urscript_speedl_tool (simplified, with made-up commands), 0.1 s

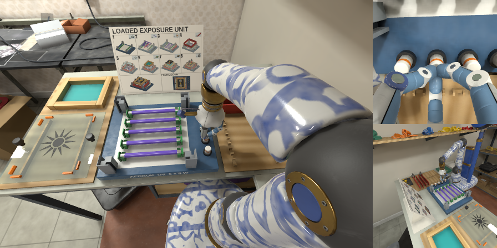R 74 494 325, -1 100 -2, 46 2 89, 0, tips 0 -5 146, 8 5 146, -8 6 146. Base. Head -5 53. Camera 580, 0 80 60, 100 0 0

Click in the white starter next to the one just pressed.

speedl(in_tool([0.004, 0.005, 0.033, 0.00, 0.00, 0.00]), a=5)
rq_move(254)
set_thumb([0.000, 0.000, 0.000])
set_index([0.000, 0.000, 0.000])
set_middle([0.000, 0.000, 0.000])
set_base([0.000, 0.000, 0.00])
set_head([0.00, 0.00])
